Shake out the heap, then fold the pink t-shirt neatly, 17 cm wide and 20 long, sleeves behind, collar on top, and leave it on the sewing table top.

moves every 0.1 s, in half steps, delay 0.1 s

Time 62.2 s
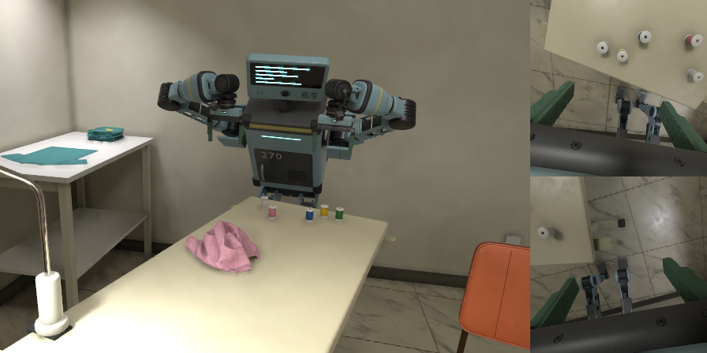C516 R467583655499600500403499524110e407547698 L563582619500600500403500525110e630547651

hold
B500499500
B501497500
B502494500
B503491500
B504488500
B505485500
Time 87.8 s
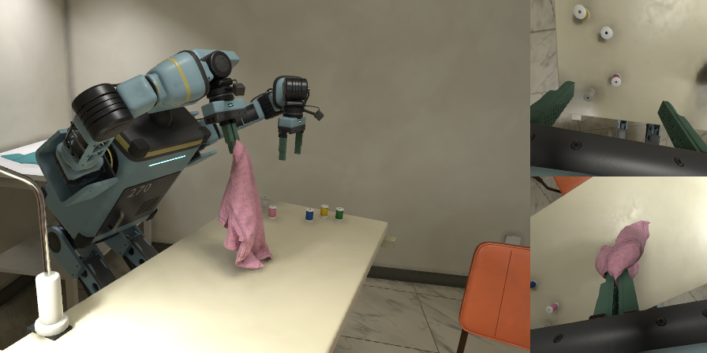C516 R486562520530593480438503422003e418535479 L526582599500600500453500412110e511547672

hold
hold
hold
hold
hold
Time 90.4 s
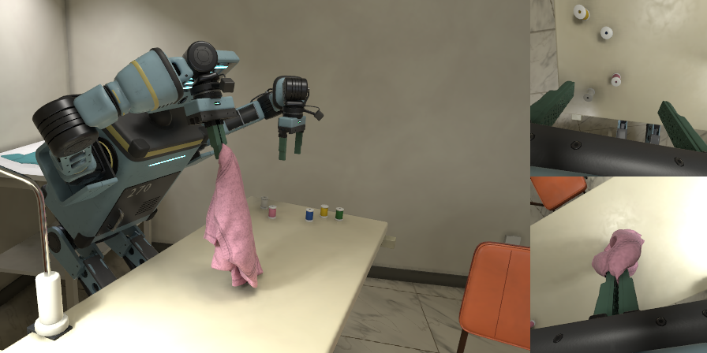C516 R480558484527594479439500421003e403542466 L526582599500600500453500412110e511547672

R496524500502500504500
R504534520502500504500
R509546537503500506500
R512554547505500506500e518508502
R513556553504500504500
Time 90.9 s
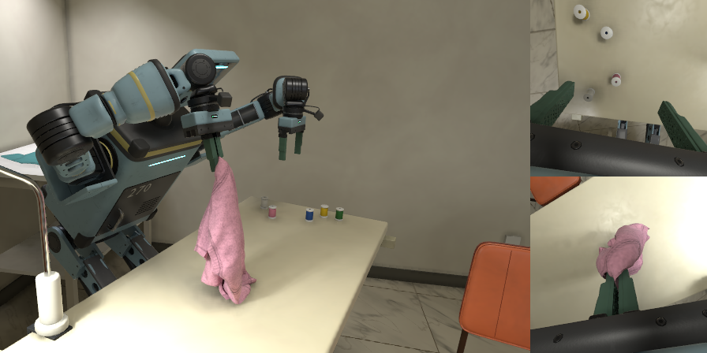C516 R479568486523595481439499421003e404546465 L526582599500600500453500412110e511547672

R511556555504500504500
R511554553505500506500
R510548549505500506500
R510544549504502504500
R510542549504502504500
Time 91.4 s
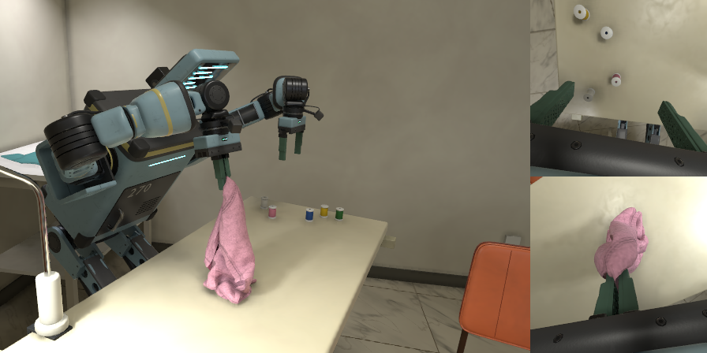C516 R482581499519597484438500421003e410549466 L526582599500600500453500412110e511547672

R509540551504502504500e527500514
R509538551504504504500e531504515
R509536551504504504500e536508517
R509538553504502504500e536510517
R509538553504502504500e534506519
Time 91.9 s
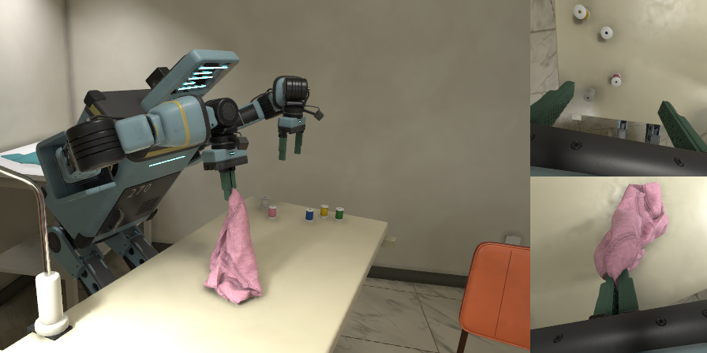C516 R485593514515598487435500424003e421551471 L526582599500600500453500412110e511547672

R507538552502504504500
R507538552502504504500
R509538551504502504500
R509540553504502504500
R509540551504504504500
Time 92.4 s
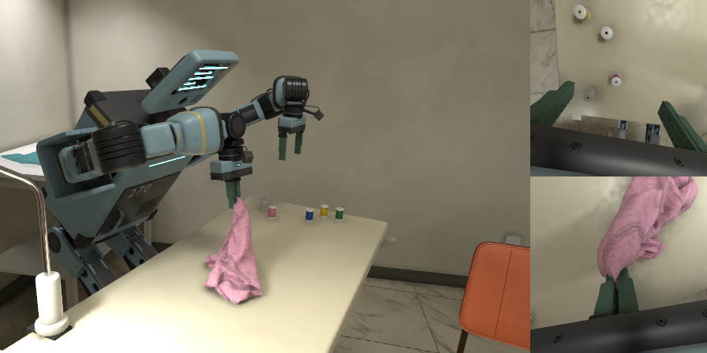C516 R487603528511599490433500426003e431554477 L526582599500600500453500412110e511547672

R507540552504504504500
R506540550504504504500
R506542550505504506500
R506542550507504505500
R504542550506504503500e529516528
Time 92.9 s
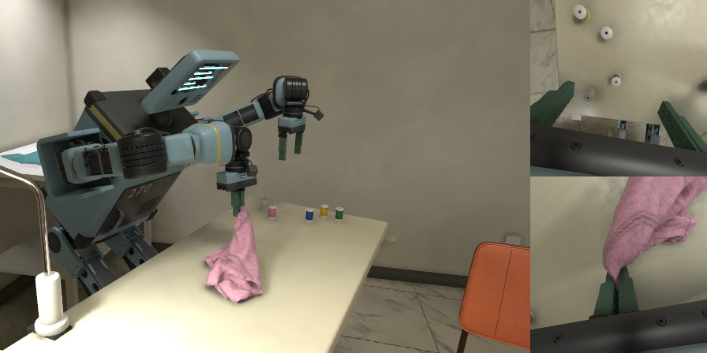C516 R489613541507599493430500428003e438558483 L526582599500600500453500412110e511547672

R504542550504504504500
R504540550505504506500
R504540550507504505500
R504540546506504503500
R504538542504504504500
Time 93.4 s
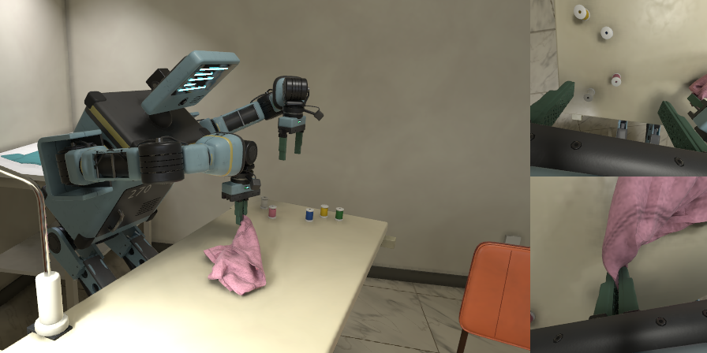C516 R490626556502600498427500431003e448566493 L526582599500600500453500412110e511547672

R503530534
R502522524502502502500
R501510512
hold
hold
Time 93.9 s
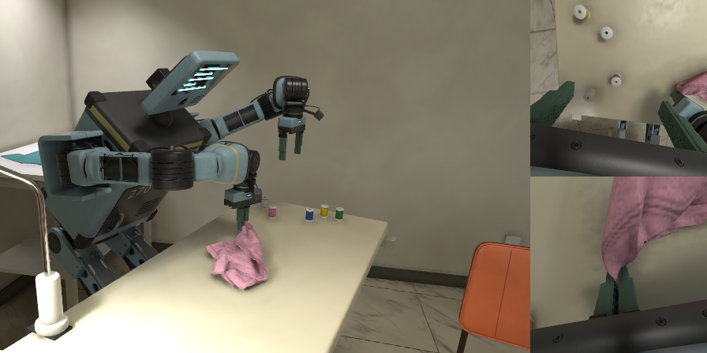C516 R491632562500600500426500433003e451569497 L526582599500600500453500412110e511547672

hold
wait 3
R500500500500500500540
R500500500500500500540
R500500500500500500533
hold
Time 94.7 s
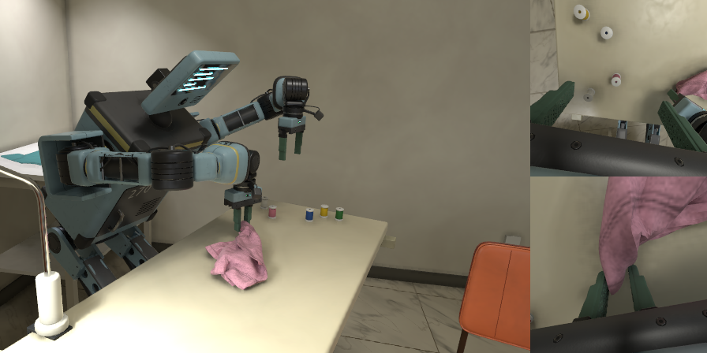C516 R491632562500600500426500433040e451569497 L526582599500600500453500412110e511547672

hold
hold
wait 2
R498490504
R497472508
R497448510
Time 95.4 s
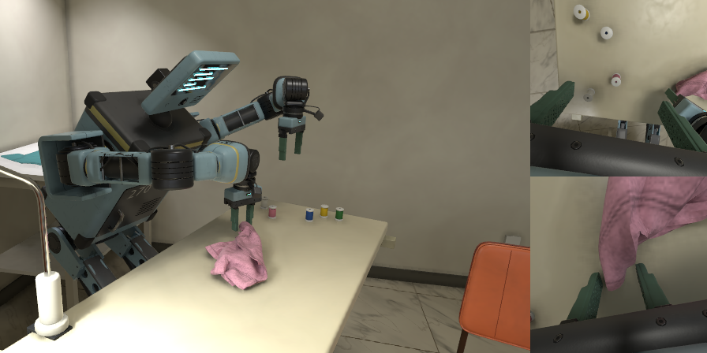C516 R490629563500600500426500433045e451567497 L526582599500600500453500412110e511547672

R497426506
R498432500
R500464498
hold
hold
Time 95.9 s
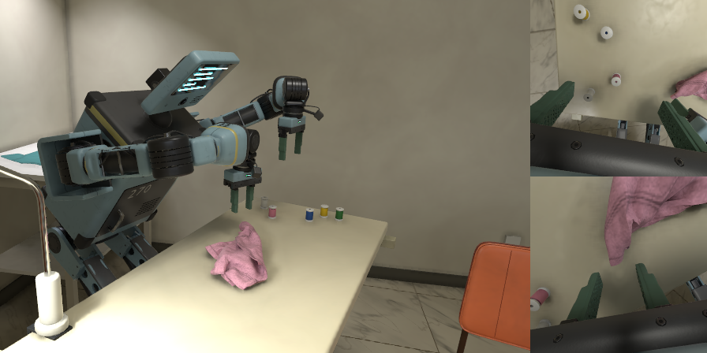C516 R490617564500600500426500433045e450561498 L526582599500600500453500412110e511547672

hold
R499496494500506500500 L496500498500502500460
R501488484500512500500 L492500497500506500460
R499482472500518500500e484482481 L488502495500510500460
R499478466500522500500 L483502493500512500500
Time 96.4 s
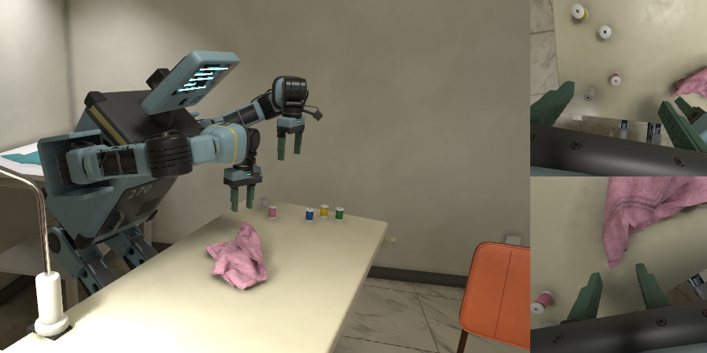C516 R490615560500600500421500439045e448559495 L524582598500600500449500414110e511547672

R501476462500526500500 L479504490500512500500
R500478458500528502500 L477506488500514500500
R502476456500528502500 L478506484500514500460
R502478456500528500500 L476508482500514500460
R502482454500530500500 L476508480500514500500
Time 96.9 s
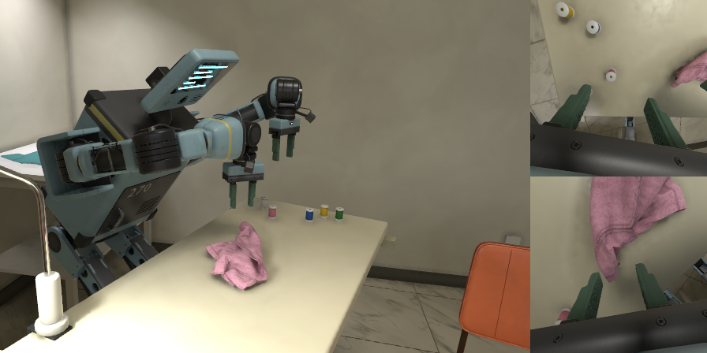C516 R490608549500600500408500461045e442556489 L518583595500600500439500421056e511547669

R502484454500530500500 L476508478500514500500
R504486451500528500500 L476510478500514500500
R504488451500528500500 L476510478500514500500
R506492451500528500500 L476510476500514500500
R506496451498528500500 L474512474500514500500
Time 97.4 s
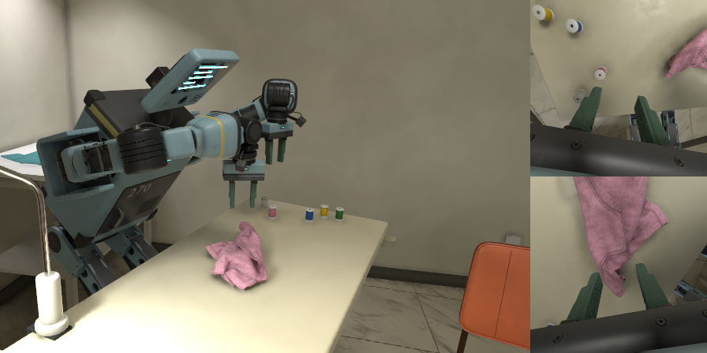C516 R491605536500600501401500487045e436555482 L511586589500600500429500430045e513547664

R505500449498530502500e478494482 L473512472500518500500e502496478
R505500449500530502500 L475512470500520500500e502496476
R505500449500528500500 L475514468500522500500e503498470
R507502447500528500500 L473516464500522500500
R509504445500528500500 L473518462500522500500
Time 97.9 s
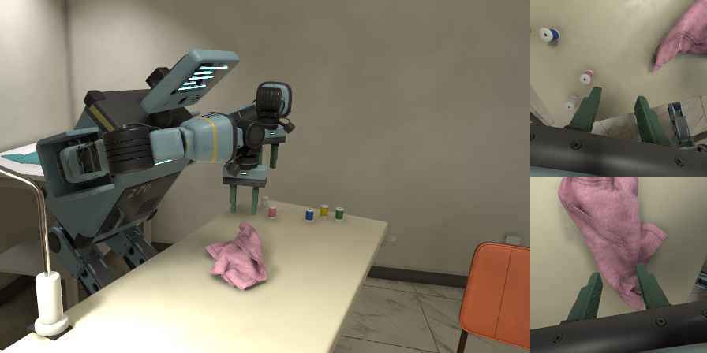C516 R493605522500600500401500515045e431555477 L504590581500600500417501445045e513546656

R509506445500528500500 L470520459500522500500
R509506445500528500500 L470520457500522500500
R511508445498528500500 L470522455498522500500
R511510443498530500500 L472524452498522500500e500504452
R513512443500530500500 L469524451500522500500e497504446
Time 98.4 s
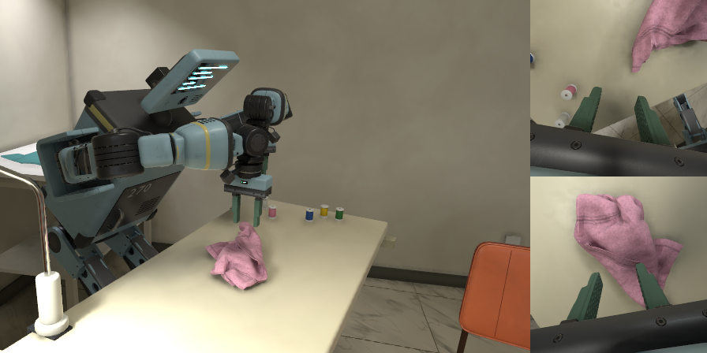C516 R495606509500600500408500538045e427556473 L497595570500600500408500461045e514548646

R513514441500528500500 L469526447500522500500e495506440
R513516441500528500500 L469528445500522500500e495510442
R513516445500526500500 L469526447500522500500e493510444
R511516449500524500500 L471524450500520500500e491510447
R510514457500520500500 L478520460500514500500
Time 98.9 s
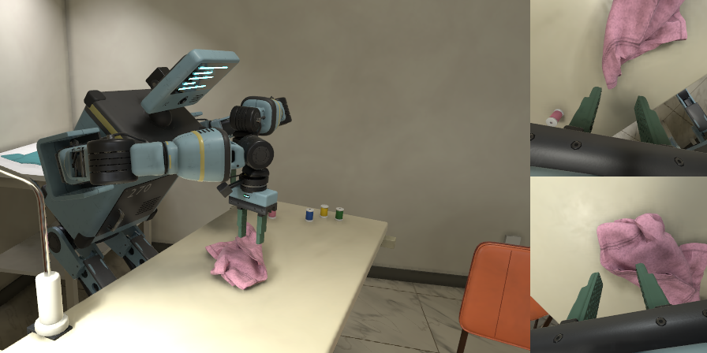C516 R499611492500600501422499563045e425560471 L488602554500600500401500483045e513550627

R507510469498514500500 L483514471500510500500
R505506486498508500500 L491508485
L497502494498502500500
R500500500
R500500500
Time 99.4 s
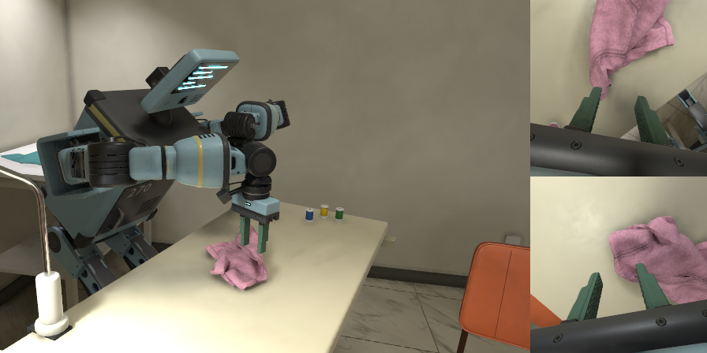C516 R500612488500600500427500568045e425560471 L486604550500600500401500488045e512551623

R500502500
R500514502
R502528502
R502542504
R501554506
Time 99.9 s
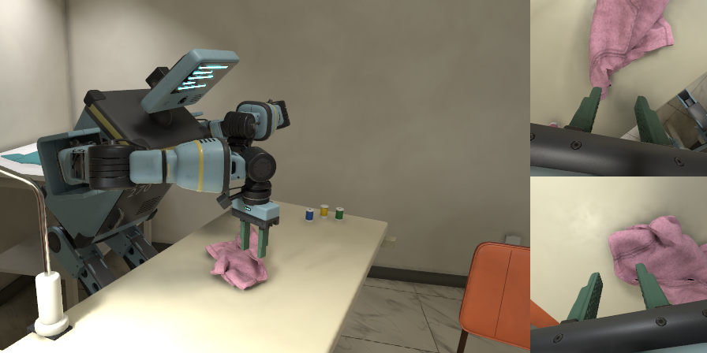C516 R500618488500600500427500568045e426563470 L486604550500600500401500488045e512551623

R501560506
R502558504
R502548504e502514500
R500536502
R500516502
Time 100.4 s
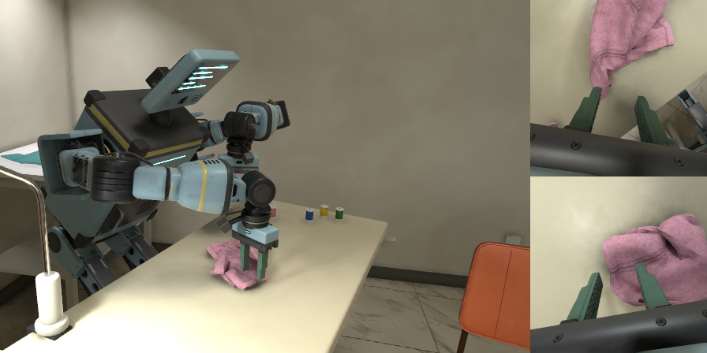C516 R501631489500600500427500568045e427568470 L486604550500600500401500488045e512551623

R500506502
hold
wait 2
R500504500
R500508500
R500510498
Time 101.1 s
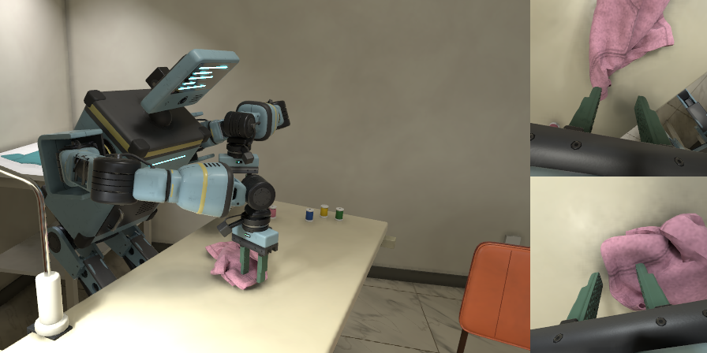C516 R501632489500600500427500568045e427569470 L486604550500600500401500488045e512551623

R500510500
R500510500
R500510500
R500510500
R500510500
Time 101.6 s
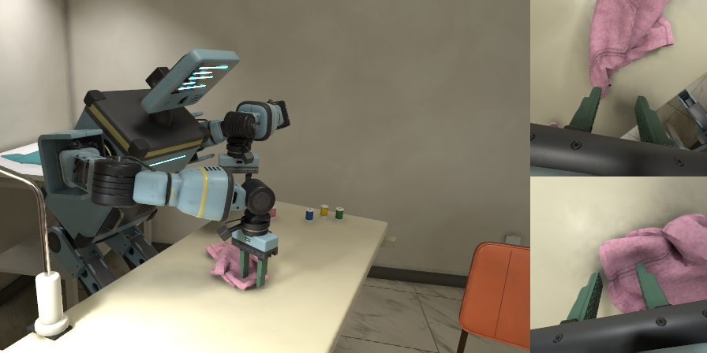C516 R501635489500600500427500568045e427570470 L486604550500600500401500488045e512551623

R500514500
R500500500
hold
hold
hold
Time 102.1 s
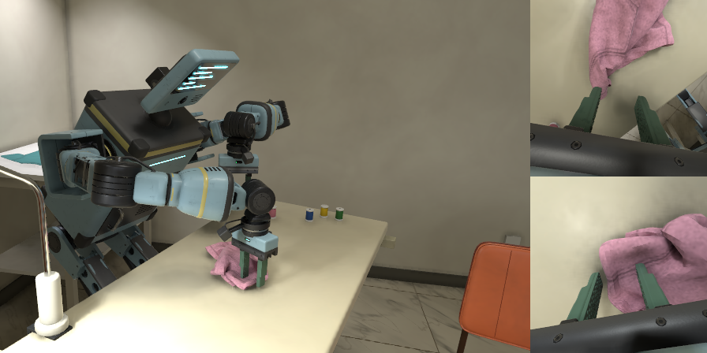C516 R501635489499600500427499568045e427570470 L486604550500600500401500488045e512551623

hold
hold
R500502500500500498497
hold
R500502498500500500497
hold
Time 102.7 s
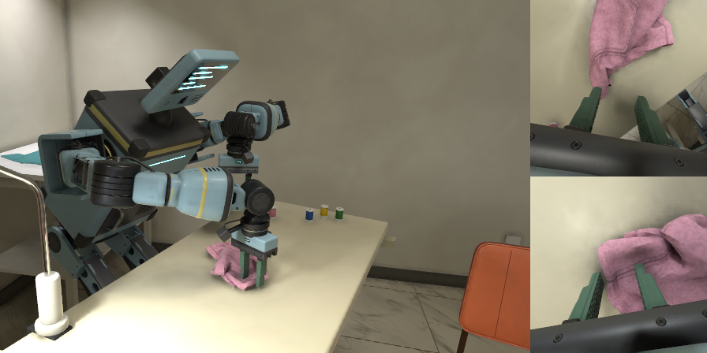C516 R500635489500600500427500568042e427570470 L486604550500600500401500488045e512551623

R502502500500500500497
hold
R500504500500500500497
hold
R500504500500500500497
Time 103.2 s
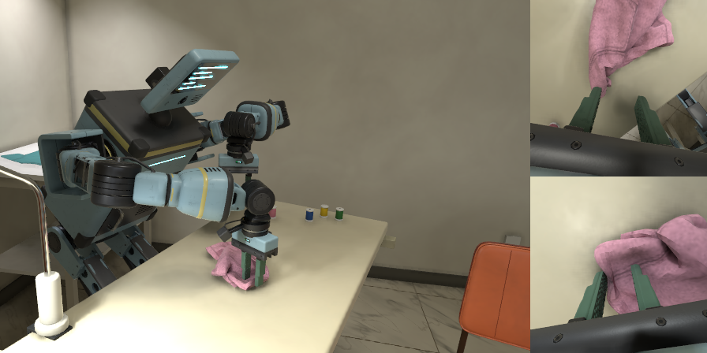C516 R501635489500600500427499568033e427571470 L486604550500600500401500488045e512551623

hold
R500506498500500498497
hold
R500504498500500500497
hold
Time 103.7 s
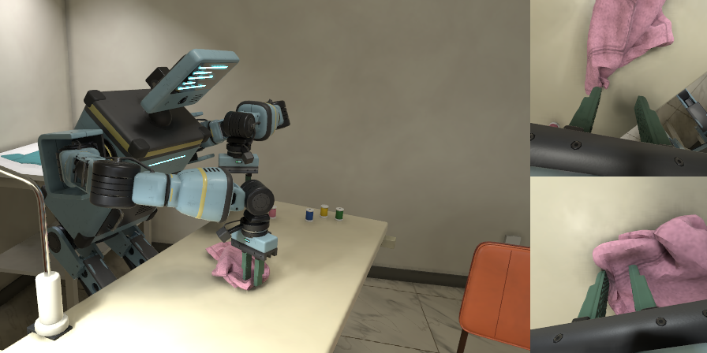C516 R500635489500600501427500568024e427571469 L486604550500600500401500488045e512551623

R502506500498500500497
hold
R500506498500500500497
hold
R500504498500500500497
